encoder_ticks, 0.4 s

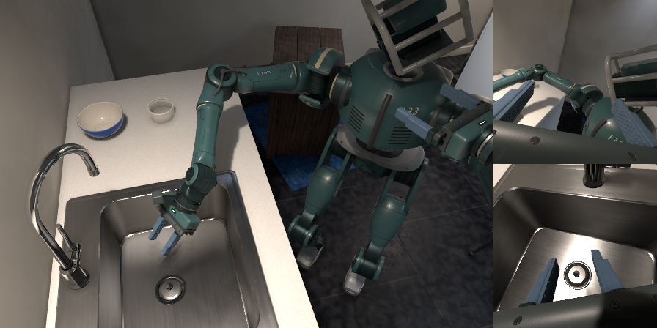R joints 104 42 -116 75 -117 51 65, 691 -347 961, 67 -22 -71, -30 -95 1, 46. L joints 86 29 -24 88 -35 83 -23, 342 91 1368, -44 -90 -7, -90 44 3, 110. Torso joints 346. Camera 986 100 1835, -55 -35 -76, -53 85 0
3232,2530,728,2902,722,2633,2786,46,3021,2375,1772,3050,1650,2996,1783,110,346

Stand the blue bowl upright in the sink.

3323,2611,696,2950,718,2740,2816,47,3019,2376,1772,3052,1650,2995,1782,110,347
